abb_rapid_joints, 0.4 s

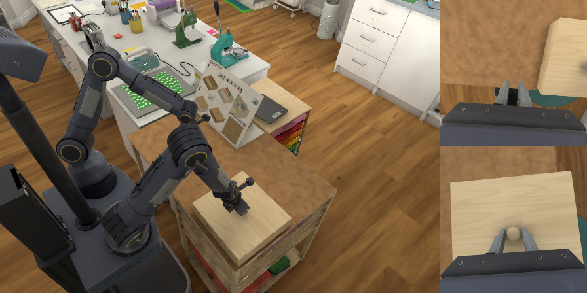R joints -6 39 -24 119 -48 0 35, 461 -264 89, 38 0 -93, -1 -100 0, 35. L joints -31 41 -1 97 -20 54 44, 423 13 197, 0 0 -100, 0 -100 0, 19. Torso joints 574. Base. Camera 8 -716 1156, 41 53 -74, 79 -61 0
T_ROB_R: MoveAbsJ [-5.9,38.5,-23.8,118.6,-48.0,-0.4,34.7], vmax, fine, tool0;
T_ROB_R: g_MoveTo 35.0;
T_ROB_L: MoveAbsJ [-31.3,41.4,-1.2,97.4,-20.5,53.8,44.1], vmax, fine, tool0;
T_ROB_L: g_MoveTo 18.7;
Set_torso [573.6];
Set_base [0.0,0.0,0.0];

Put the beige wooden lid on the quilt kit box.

T_ROB_R: MoveAbsJ [-6.0,37.7,-23.7,119.0,-48.0,0.1,34.6], vmax, fine, tool0;
T_ROB_R: g_MoveTo 49.1;
